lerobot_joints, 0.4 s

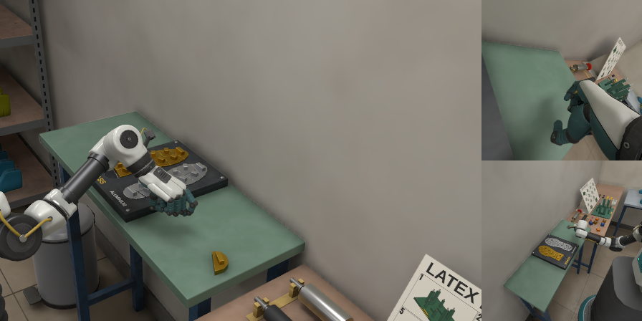R joints 10 25 103 -13 -97 65, 432 -461 54, 3 -6 -100, 35 -93 7, 29, tips 16 16 107, 16 78 108, 6 43 74, -10 40 66, -21 39 59. Torso joints 458. Base. Camera -339 -1183 829, 71 49 -50, 60 -80 7
{"j1.pos": 10.4, "j2.pos": 24.9, "j3.pos": 102.6, "j4.pos": -13.0, "j5.pos": -96.8, "j6.pos": 65.0, "grip.pos": 30, "thumb_x.pos": 16.3, "thumb_y.pos": 16.5, "thumb_z.pos": 107.4, "index_x.pos": 15.8, "index_y.pos": 78.1, "index_z.pos": 108.0, "middle_x.pos": 6.2, "middle_y.pos": 43.1, "middle_z.pos": 74.1, "ring_x.pos": -9.8, "ring_y.pos": 40.0, "ring_z.pos": 65.7, "little_x.pos": -21.0, "little_y.pos": 38.7, "little_z.pos": 59.2, "t1.pos": 458.0, "forward.pos": 0.0, "left.pos": 0.0, "turn_left.pos": 0.0}

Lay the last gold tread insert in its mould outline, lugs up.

{"j1.pos": 21.1, "j2.pos": 30.6, "j3.pos": 82.1, "j4.pos": -13.2, "j5.pos": -104.3, "j6.pos": 84.8, "grip.pos": 31, "thumb_x.pos": 16.4, "thumb_y.pos": 16.4, "thumb_z.pos": 107.4, "index_x.pos": 15.9, "index_y.pos": 78.8, "index_z.pos": 107.7, "middle_x.pos": 6.2, "middle_y.pos": 43.6, "middle_z.pos": 73.5, "ring_x.pos": -9.8, "ring_y.pos": 40.0, "ring_z.pos": 65.9, "little_x.pos": -21.1, "little_y.pos": 38.9, "little_z.pos": 58.7, "t1.pos": 458.0, "forward.pos": 0.0, "left.pos": -0.1, "turn_left.pos": 0.0}
